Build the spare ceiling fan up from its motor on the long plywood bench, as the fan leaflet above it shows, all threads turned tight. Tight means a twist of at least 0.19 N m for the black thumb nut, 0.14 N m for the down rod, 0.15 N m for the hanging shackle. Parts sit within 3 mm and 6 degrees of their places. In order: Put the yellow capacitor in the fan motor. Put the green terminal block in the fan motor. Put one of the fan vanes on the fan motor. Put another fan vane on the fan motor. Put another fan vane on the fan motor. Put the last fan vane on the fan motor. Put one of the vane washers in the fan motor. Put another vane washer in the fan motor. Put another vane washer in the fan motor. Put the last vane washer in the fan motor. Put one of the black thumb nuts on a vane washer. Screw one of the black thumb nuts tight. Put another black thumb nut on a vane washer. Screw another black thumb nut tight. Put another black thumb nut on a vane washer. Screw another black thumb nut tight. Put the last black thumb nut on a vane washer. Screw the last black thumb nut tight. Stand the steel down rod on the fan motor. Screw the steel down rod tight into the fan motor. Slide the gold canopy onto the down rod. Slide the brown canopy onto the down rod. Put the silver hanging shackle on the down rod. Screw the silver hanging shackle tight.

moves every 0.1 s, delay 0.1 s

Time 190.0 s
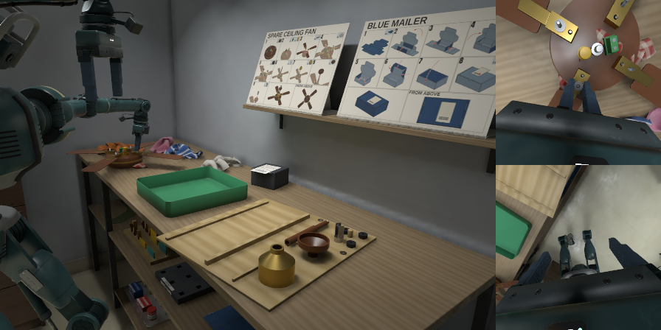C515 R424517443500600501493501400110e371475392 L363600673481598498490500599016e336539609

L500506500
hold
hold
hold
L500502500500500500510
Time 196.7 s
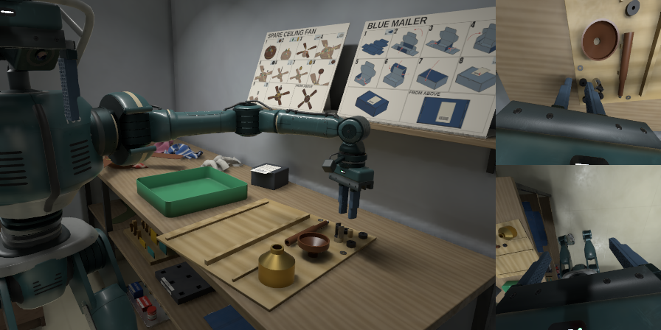C515 R434517351501600500431501428110e360475347 L563593460500600500460500592029e500536500

L502543495
L501540497
L500532498
L500519499500501500500
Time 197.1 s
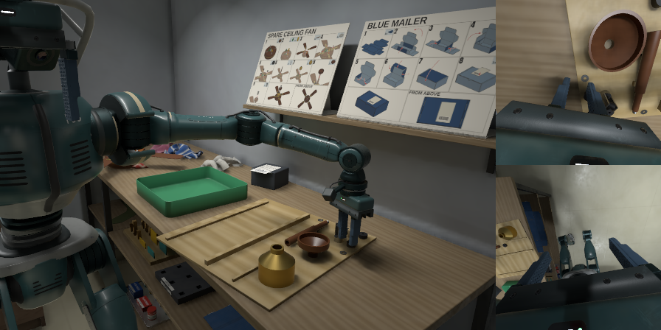C515 R434517351501600500431501428110e360475347 L564610458500600500461500592032e501542497

hold
hold
hold
hold
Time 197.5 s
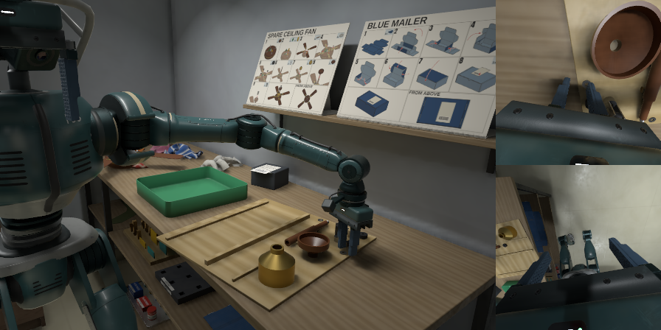C515 R434517351501600500431501428110e360475346 L564614457500600500461500592032e502543496

hold
L500500501
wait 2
L499500500
hold
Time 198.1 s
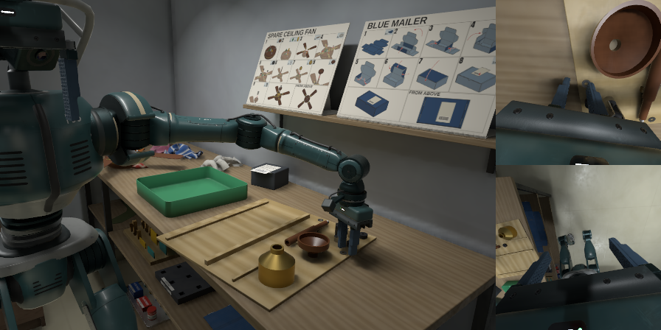C515 R434517351501600500431501428110e360475346 L564614458500600500461500592032e502543496

L500500501
L499500508
L497500515
L497500512
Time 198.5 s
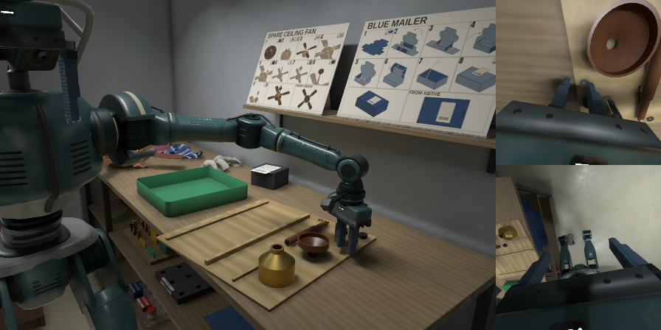C515 R434517351501600501431501428110e360475346 L563614461500600500461500592032e501543499

L499500504
hold
hold
L501509501
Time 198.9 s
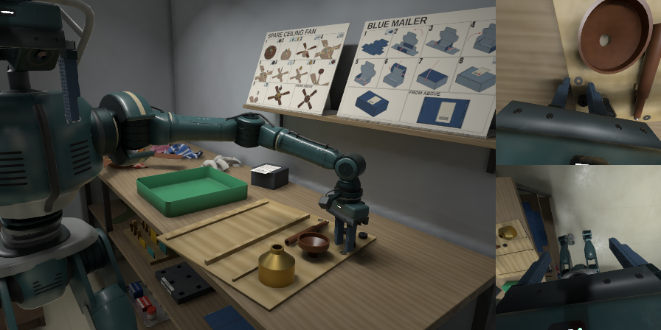C515 R434517351501600501431501428110e360475346 L563614462500600500461500592032e500543500

L501516501
L501513500
L500505499
hold
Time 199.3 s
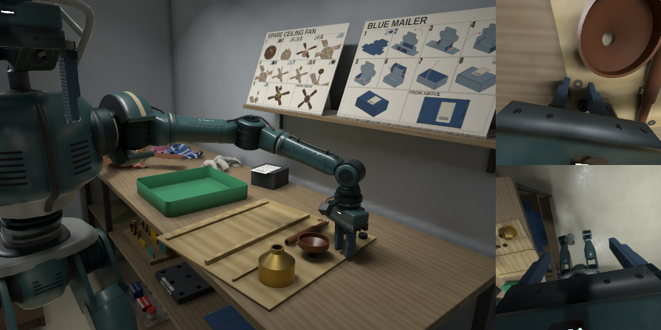C515 R434517351501600500431501428110e360475347 L563618462500600500461500592032e501545498

hold
L500502499499500500468
hold
hold
hold
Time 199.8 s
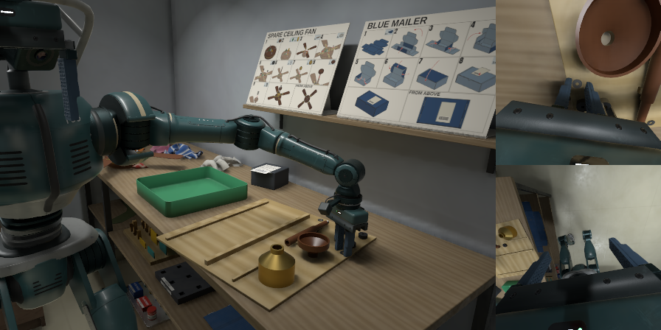C515 R434517351501600500431501428110e360475347 L563618463500600500461500592018e501545499

L501502499500500500500
hold
hold
hold
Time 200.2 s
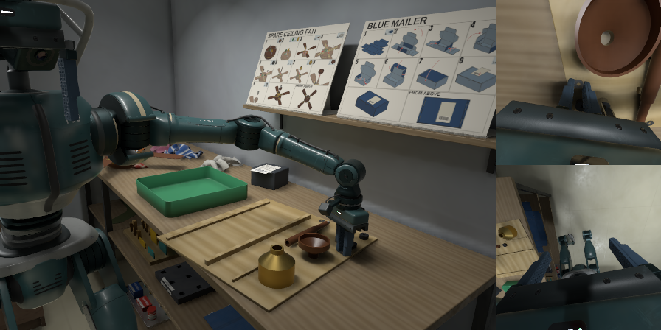C515 R434517351501600500431501428110e360475346 L563618462500600500461500592017e501545498

L500485500e498491505
L500466500e499485507
L500451500
L499447501
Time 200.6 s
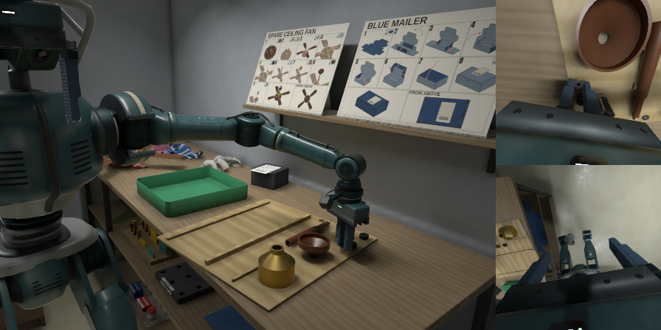C515 R434517351501600500431501428110e360475347 L563609462500600500461500592017e500540501

L500453500
L500464501
L500480500
hold
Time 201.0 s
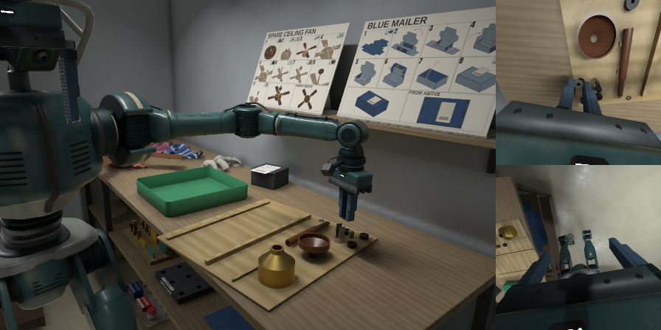C515 R434517351501600500431501428110e360475347 L563591462500600500461500592017e500536502

hold
hold
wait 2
B497500505
B489500518
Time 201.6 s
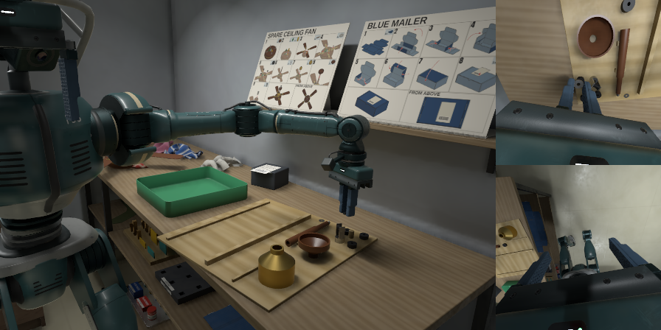C515 R434517351501600500431501428110e360475347 L563591462500600500461500592017e500536502

B478500535
B468500551
B461500561
B460500563
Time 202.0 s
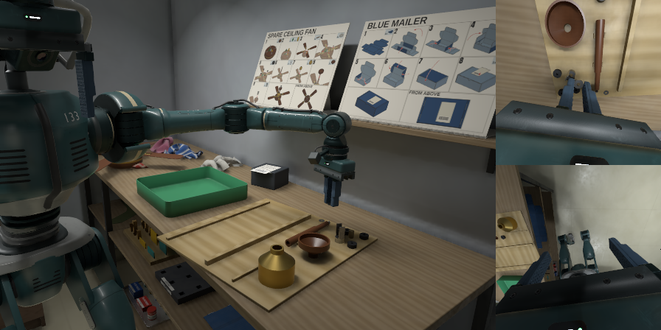C515 R437517365501600501439501420110e365475353 L552591490500600500451500587017e481536526

B464500558
B471500547
B481500531
B492500515
